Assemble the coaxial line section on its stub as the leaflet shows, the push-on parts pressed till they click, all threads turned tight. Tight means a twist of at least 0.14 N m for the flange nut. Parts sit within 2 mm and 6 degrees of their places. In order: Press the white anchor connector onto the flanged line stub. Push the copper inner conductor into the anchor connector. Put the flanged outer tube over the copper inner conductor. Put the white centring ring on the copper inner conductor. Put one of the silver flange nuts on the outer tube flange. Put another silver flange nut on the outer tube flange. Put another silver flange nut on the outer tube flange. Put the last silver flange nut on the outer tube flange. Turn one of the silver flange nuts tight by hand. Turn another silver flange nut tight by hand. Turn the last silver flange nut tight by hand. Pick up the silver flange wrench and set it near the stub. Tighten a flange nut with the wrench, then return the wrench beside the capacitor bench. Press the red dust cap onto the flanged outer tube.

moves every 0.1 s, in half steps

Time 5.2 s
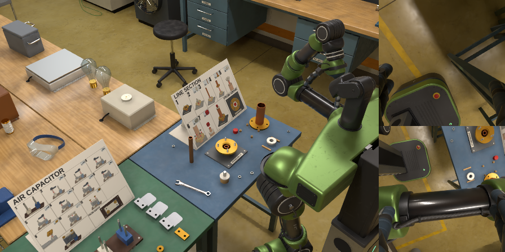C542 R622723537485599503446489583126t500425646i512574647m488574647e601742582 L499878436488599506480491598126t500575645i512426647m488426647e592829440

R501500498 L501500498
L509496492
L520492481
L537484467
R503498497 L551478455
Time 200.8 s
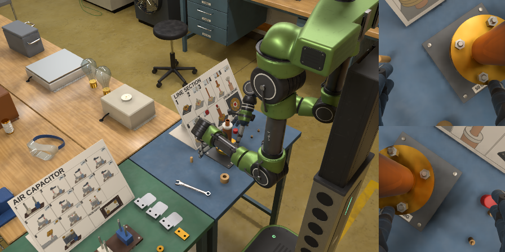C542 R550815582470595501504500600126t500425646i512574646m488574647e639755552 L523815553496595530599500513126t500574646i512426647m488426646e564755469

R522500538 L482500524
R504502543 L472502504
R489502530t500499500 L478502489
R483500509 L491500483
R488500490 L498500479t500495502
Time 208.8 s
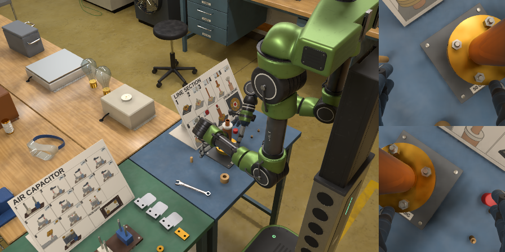C542 R549815581469595501504500600126t500425645i512574646m488574647e639755552 L524815553496595530599500513126t500575645i512426647m488426646e565755468

hold
hold
hold
hold
R515498511 L498498514
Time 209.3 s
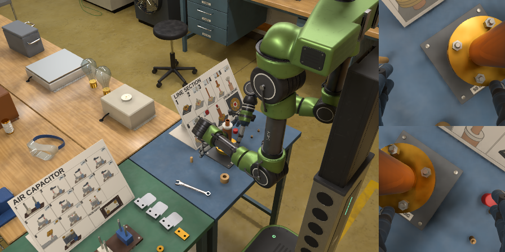C542 R549815582470595501504500600126t500425645i512574646m488574647e639755552 L524815553496595531599500513126t500575645i512426647m488426646e565755468

R525498527 L492500527
R521500542 L479500521
R508500544 L472502502
R491500529 L479502487
R483502507 L493500483
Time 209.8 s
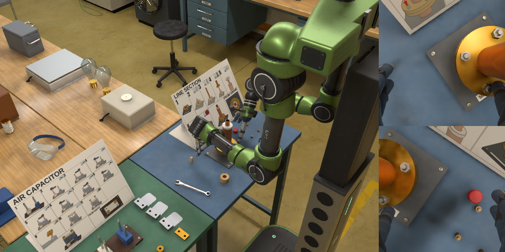C542 R551815589469595501504500600126t500425645i512574646m488574647e637755553 L520816556496595531599499513126t500579643i512426647m488426646e562755472

R486502492 L498500479t500495502
R493500483 L496500478t500494503
R491498481 L491500481t500493503
R489500480t500497499 L485502487t500492504
R484500485t500496499 L483502493t500492504
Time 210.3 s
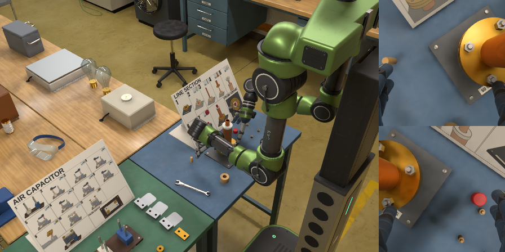C542 R550815587470595500503500600126t500428646i512574646m488574647e636755553 L519815552497595531599499513126t500578644i512426647m488426646e563755471

R480500490t500495499 L480502496t500492504
R478500497 L484500491t500491504
R478500497 L491500483t500491503
R483500488t500504502 L512500483t500493502
R490498476t500506502 L532498491t500500499
